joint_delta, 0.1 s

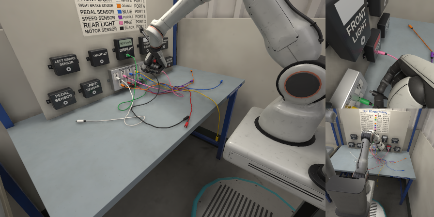R joints 4 36 85 -38 44 106, 813 -92 95, 47 32 -82, 0 -93 -37, 0, tips 25 52 155, 26 78 157, 9 65 88, -14 62 79, -31 60 72. Torso joints 488. Base. Camera 86 584 422, 57 -64 -52, -76 -65 -2

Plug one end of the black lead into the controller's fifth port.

R501506488506510484500t502509496i502491495m500500500r500500500l501500500 B500500500
